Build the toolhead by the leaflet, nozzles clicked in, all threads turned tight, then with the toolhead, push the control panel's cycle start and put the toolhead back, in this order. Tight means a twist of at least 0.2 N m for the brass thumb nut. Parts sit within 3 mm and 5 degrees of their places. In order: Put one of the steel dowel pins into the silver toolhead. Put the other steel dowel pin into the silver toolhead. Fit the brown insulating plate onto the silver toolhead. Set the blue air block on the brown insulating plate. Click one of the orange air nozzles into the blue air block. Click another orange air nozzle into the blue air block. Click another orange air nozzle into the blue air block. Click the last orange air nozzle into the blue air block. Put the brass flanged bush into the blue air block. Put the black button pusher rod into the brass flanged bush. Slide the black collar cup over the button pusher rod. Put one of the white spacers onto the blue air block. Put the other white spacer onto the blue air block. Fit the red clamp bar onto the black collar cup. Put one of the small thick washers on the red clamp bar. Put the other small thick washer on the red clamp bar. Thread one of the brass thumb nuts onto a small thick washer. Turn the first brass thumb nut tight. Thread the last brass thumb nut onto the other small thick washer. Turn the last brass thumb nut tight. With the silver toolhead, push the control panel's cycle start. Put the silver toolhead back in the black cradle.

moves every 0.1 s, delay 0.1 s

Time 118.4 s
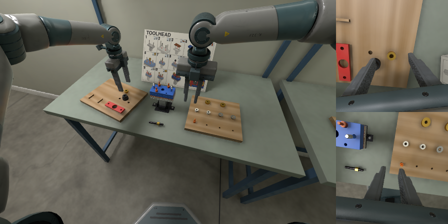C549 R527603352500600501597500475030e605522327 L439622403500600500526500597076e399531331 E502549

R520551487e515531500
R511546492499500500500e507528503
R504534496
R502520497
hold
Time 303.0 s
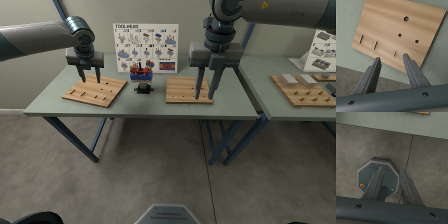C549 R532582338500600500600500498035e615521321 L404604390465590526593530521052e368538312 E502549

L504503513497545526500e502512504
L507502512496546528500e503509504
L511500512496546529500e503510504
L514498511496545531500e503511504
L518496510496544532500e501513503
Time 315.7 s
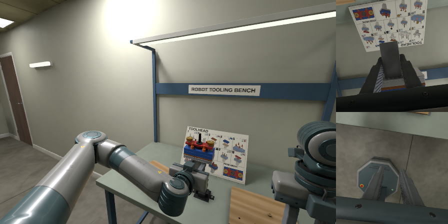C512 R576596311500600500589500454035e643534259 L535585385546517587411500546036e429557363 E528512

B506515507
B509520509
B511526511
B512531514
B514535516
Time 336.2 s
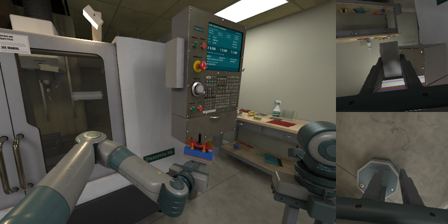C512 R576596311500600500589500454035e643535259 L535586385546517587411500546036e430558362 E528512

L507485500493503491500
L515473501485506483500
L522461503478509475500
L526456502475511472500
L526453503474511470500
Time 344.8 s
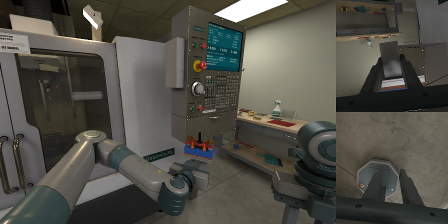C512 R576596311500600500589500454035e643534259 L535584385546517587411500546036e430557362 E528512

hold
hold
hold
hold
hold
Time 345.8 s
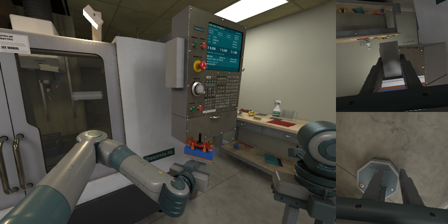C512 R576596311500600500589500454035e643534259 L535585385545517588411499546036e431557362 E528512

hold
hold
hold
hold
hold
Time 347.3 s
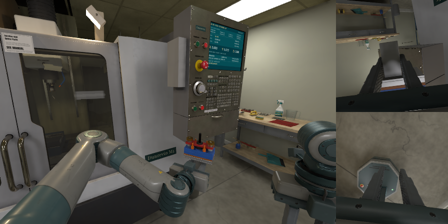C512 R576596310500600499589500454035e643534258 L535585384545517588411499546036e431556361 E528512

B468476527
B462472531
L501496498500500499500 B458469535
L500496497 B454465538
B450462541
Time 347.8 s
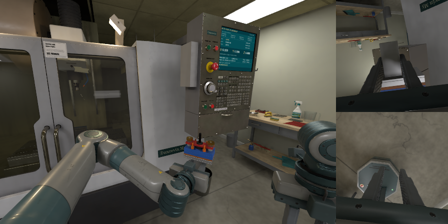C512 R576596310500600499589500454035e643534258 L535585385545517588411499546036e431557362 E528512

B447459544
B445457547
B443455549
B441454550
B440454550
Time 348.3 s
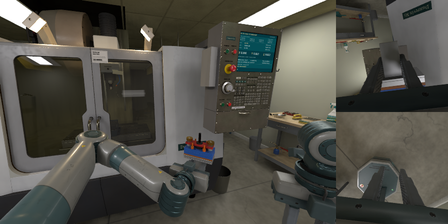C512 R576596310500600500589500454035e643534259 L535585385545517588411500546036e431557362 E528512

B440454550
B441454549
B443455549
B444457547
B446459545
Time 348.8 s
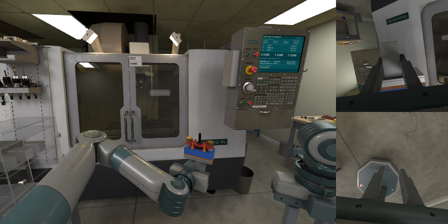C512 R576596311500600500589500454035e643535259 L535585385545517588411500546036e431557363 E528512

B449461542
B453464540
B457467536
B461471532
B466475528
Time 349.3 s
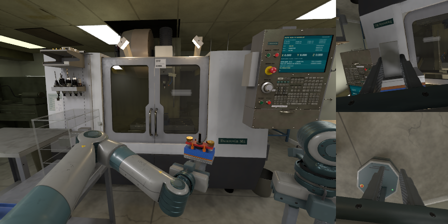C512 R576596311500600500589500454035e643535260 L535585385545517588411500546036e431557363 E528512

B472479524
B478483519
B483488514
B489492509
hold
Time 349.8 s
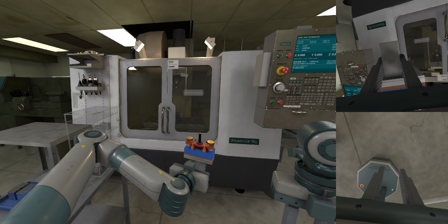C512 R576596311500600500589500454035e643535260 L535585385545517588411500546036e430557363 E528512

B498501506
B497506515
B495510528
B493514539
B490518549
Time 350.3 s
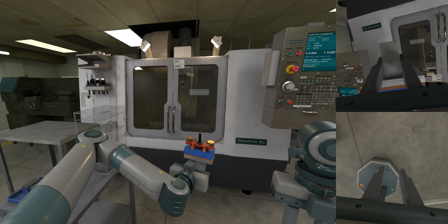C512 R576596311499600500589500454035e642535259 L535585385545517588411500546036e429557362 E528512

B488521559
B486523567
B485525573
B483526578
B483527581
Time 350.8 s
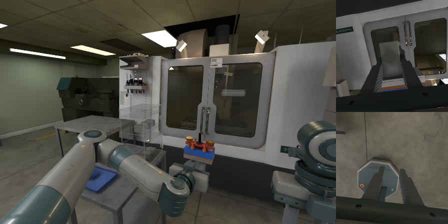C512 R576596310500600500589500454035e642534258 L535585385545517588411500546036e430557362 E528512

B482528583
B483529582
B483528580
B484526576
B485524571
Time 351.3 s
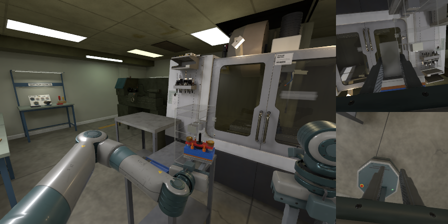C512 R576596310500600499589500454035e643534258 L535585385545517588411500546036e431557362 E528512

B487521563
B489518554
B491515545
B493512534
B496508523
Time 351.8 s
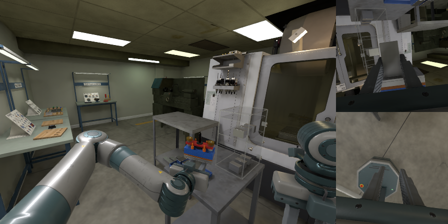C512 R576596310500600499589500454035e644535259 L535585385545517588411500546036e431557362 E528512

B498504511
hold
hold
hold
hold
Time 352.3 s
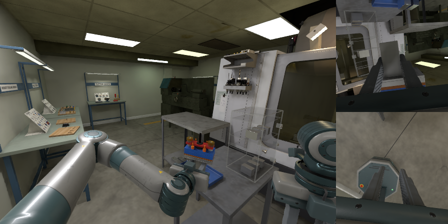C512 R576596311500600500589500454035e643535259 L535585385545517588411500546036e431557362 E528512

hold
L499497498
hold
hold
hold
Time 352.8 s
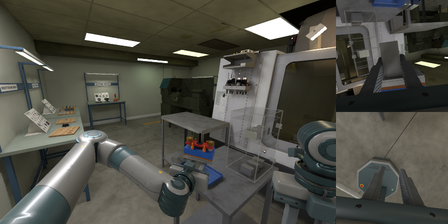C512 R576596311500600500589500454035e643534259 L535585385545517588411500546036e431557362 E528512

hold
hold
hold
hold
hold
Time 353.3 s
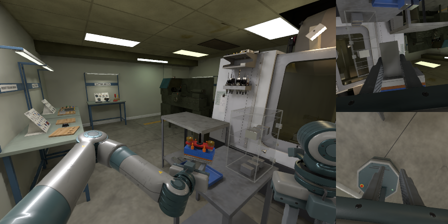C512 R576596311500600500589500454035e643534259 L535585385545517588411500546036e431557362 E528512

hold
hold
hold
hold
hold
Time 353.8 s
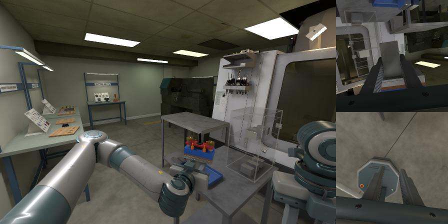C512 R576596311500600500589500454035e643534259 L535585385545517588411500546036e431557362 E528512

hold
hold
hold
hold
hold
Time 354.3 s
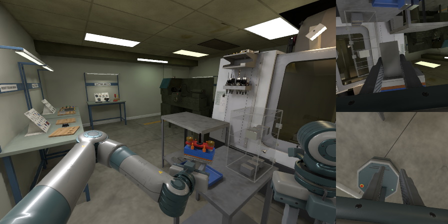C512 R576596311500600500589500454035e643534259 L535585385545517588411500546036e431557362 E528512

hold
hold
hold
hold
hold
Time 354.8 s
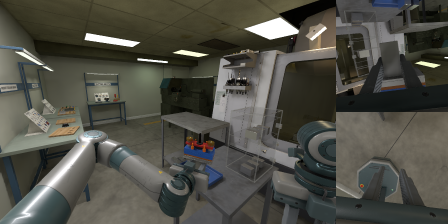C512 R576596311500600500589500454035e643534259 L535585385545517588411500546036e431557362 E528512

hold
hold
hold
hold
hold
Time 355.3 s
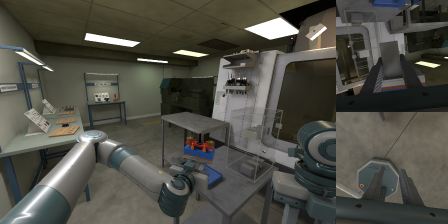C512 R576596311500600500589500454035e643534259 L535585385545517588411500546036e431557362 E528512

hold
hold
hold
hold
hold
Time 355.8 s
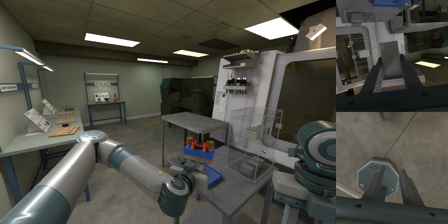C512 R576596311500600500589500454035e643534259 L535585385545517588411500546036e431557362 E528512

hold
hold
hold
hold
hold
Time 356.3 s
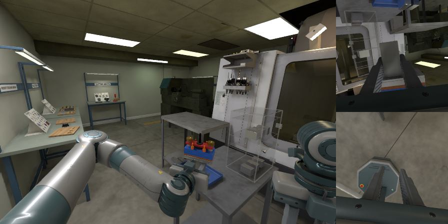C512 R576596311500600500589500454035e643534259 L535585385545517588411500546036e431557362 E528512

hold
hold
hold
hold
hold
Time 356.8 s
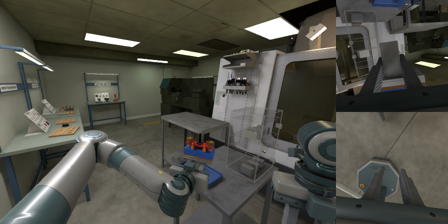C512 R576596311500600500589500454035e643534259 L535585385545517588411500546036e431557362 E528512

hold
hold
hold
hold
hold
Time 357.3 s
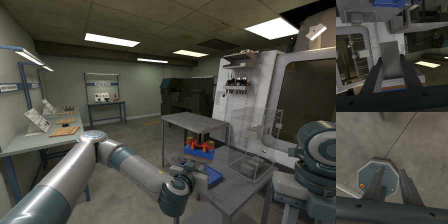C512 R576596311500600500589500454035e643534259 L535585385545517588411500546036e431557362 E528512

hold
hold
hold
hold
hold
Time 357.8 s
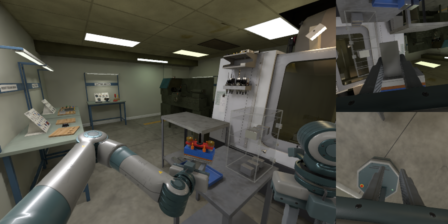C512 R576596311500600500589500454035e643534259 L535585385545517588411500546036e431557362 E528512

hold
hold
hold
hold
hold
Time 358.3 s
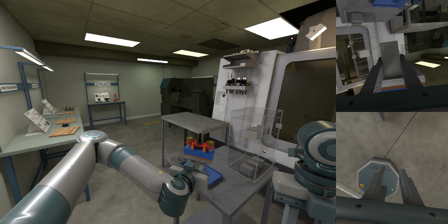C512 R576596311500600500589500454035e643534259 L535585385545517588411500546036e431557362 E528512

B501501501
B505505503
B510510506
B515516509
B519521512
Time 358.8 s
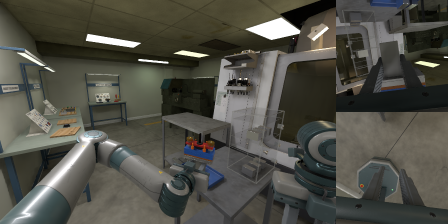C512 R576596311500600500589500454035e642535261 L535585385545517588411500546036e430557364 E528512

B524527515
B529531518
B533536520
B536540522
B539543524
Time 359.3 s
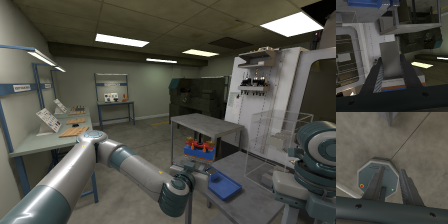C512 R576596311500600500589500454035e641535263 L535585385545517588411500546036e428557365 E528512

B542546527
B545550529
B547553530
B548554530
B549556531
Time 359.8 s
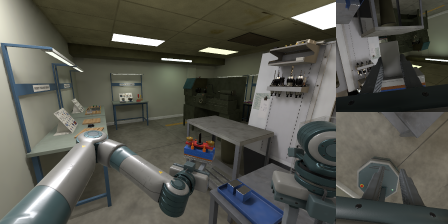C512 R576596311500600500589500454035e641535264 L535585385545517588411500546036e427557366 E528512

B550557532
B551557533
B551556532
B550556531
B549555531
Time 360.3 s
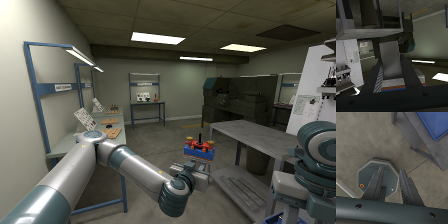C512 R576596311500600500589500454035e643534259 L535585385545517588411500546036e430557362 E528512

B547553530
B545550529
B542547527
B539543525
B536540522
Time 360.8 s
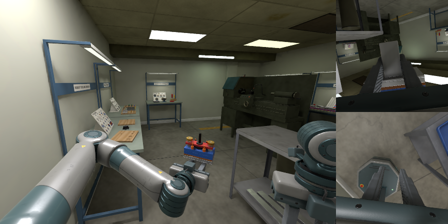C512 R576596310500600499589500454035e643534258 L535585384545517588411500546036e431557362 E528512

R501499497 B533536520
B529532518
B525526516
B520522513
B515516509
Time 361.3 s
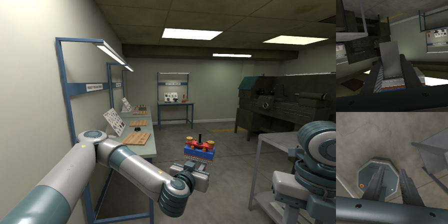C512 R576596310500600499589500454035e643534258 L535585384545517588411500546036e431557362 E528512

B510511506
B506506504
B503502502
B506501501
B511502501
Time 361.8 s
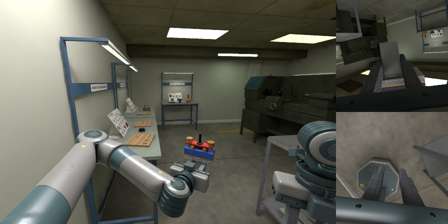C512 R576596310500600500589500454035e643534258 L535585384545517588411500546036e431557362 E528512

B518504502
B524505504
B530507505
B535508506
B539509506
